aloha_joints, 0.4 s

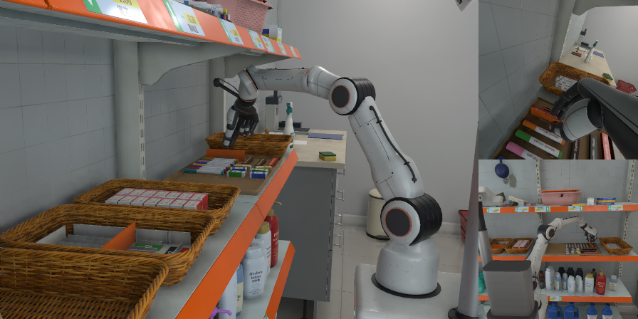R joints 36 28 63 -38 62 48, 667 -492 80, 34 2 -94, 4 -100 -1, 11, tips 21 50 177, 34 82 178, 9 83 178, -14 57 93, -30 55 84. Torso joints 404. Base. Camera 224 1214 357, 22 -96 -19, -97 -23 1
[0.637, 0.493, 1.093, -0.666, 1.086, 0.843, 0.08, 0.021, 0.050, 0.177, 0.034, 0.082, 0.178, 0.009, 0.083, 0.178, -0.014, 0.057, 0.093, -0.030, 0.055, 0.084, 0.404, 0.000, 0.000, 0.000]

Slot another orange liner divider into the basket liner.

[0.647, 0.535, 1.042, -0.688, 1.097, 0.866, 0.08, 0.021, 0.050, 0.177, 0.034, 0.083, 0.178, 0.009, 0.083, 0.178, -0.014, 0.057, 0.093, -0.030, 0.055, 0.084, 0.404, 0.000, 0.000, 0.000]
